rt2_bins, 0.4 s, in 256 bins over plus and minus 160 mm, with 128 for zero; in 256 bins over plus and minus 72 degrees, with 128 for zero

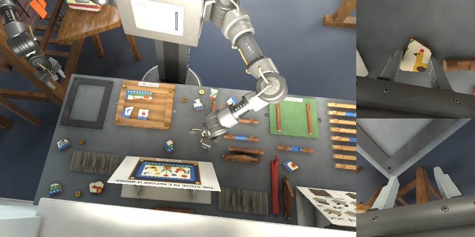R 385 -473 122, 0 0 -100, 94 -34 0, 64. L 502 316 20, 0 0 -100, -98 20 0, 46. Base. Camera 840 232 1179, -34 -7 -94, -21 98 1

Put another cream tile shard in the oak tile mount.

0 128 128 128 128 128 128 106 126 122 161 128 128 132 168 128 128 128
